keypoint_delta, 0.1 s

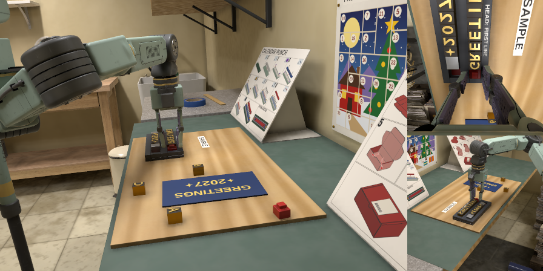R -107 263 872, 0 100 0, 99 0 14, 31. Camera 1177, -2 28 96, 100 7 0

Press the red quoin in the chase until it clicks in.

R500508500
